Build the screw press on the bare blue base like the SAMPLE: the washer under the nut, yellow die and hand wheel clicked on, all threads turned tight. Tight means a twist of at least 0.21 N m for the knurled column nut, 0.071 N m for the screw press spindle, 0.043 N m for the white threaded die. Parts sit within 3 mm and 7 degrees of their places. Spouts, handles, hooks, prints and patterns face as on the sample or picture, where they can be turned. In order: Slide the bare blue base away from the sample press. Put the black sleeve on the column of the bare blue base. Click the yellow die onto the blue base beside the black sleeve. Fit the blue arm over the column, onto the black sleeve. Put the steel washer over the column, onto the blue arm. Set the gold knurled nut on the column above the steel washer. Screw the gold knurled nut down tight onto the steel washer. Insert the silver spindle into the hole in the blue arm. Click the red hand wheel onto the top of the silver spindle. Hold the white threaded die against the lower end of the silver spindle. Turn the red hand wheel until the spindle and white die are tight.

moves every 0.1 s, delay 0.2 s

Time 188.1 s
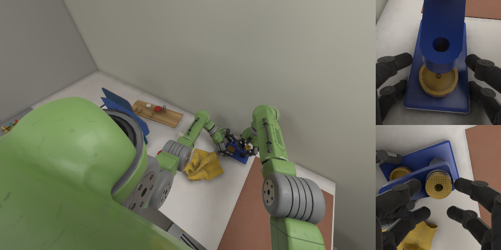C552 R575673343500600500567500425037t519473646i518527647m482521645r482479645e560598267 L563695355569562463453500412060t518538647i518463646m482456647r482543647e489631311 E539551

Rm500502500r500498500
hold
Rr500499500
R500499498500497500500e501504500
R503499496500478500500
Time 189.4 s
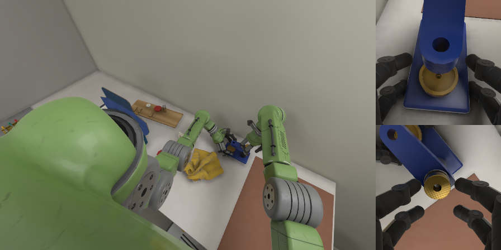C552 R581672342500600500587500548037t519473646i518527647m482526646r482474647e562603266 L563694355569562463453500412060t518538647i518463646m482456647r482543647e489631310 E539551

R504499505500444500500
R503499506500444500500
R501499507500445500500
R499499507500444500500
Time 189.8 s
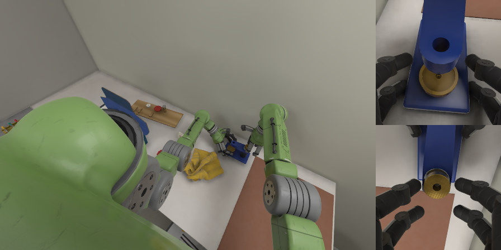C552 R583672345500600500524500597037t519473646i518527647m482526646r482474647e563604269 L563694355569562463453500412060t518538647i518463646m482456647r482543647e489631310 E539551

R498499507500444500500
R496499506500444500500
R495499505500445500500
R493499504500444500500
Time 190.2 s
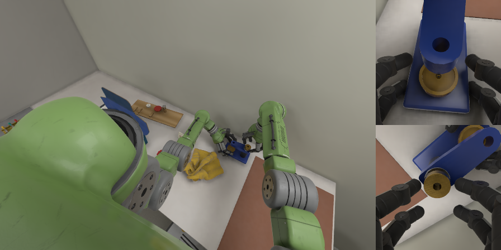C552 R582672348500600500445500583037t519473646i518527647m482526646r482474647e563605273 L563694355569562463453500412060t518538647i518463646m482456647r482543647e489631310 E539551

R492499502500444500500
R492499501500445500500
R491499499500445500500
R491499498500444500500
